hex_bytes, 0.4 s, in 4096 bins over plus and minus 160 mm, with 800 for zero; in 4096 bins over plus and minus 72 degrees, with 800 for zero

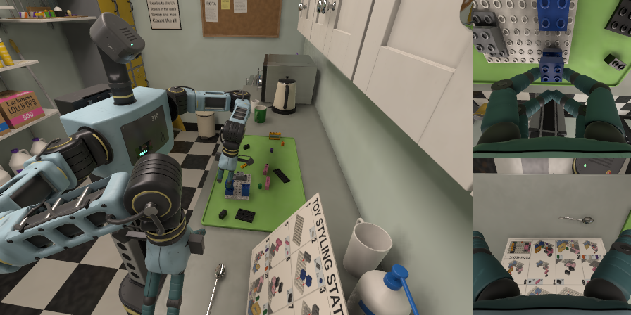R -105 414 224, 0 100 0, 12 0 99, 112, tips 19 -95 113, 19 94 113, -19 94 113, -19 -94 113. L -48 564 687, -17 98 2, -10 0 -100, 25, tips 18 20 130, 19 -21 131, -19 -5 126, -19 6 126. Base. Camera 636, 0 55 83, 100 0 0

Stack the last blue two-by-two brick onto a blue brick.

8017F88038008008000008008008008008008008008008008008008007FF8018087F77FB7F7E89800800800800800800800800800800800800800800800
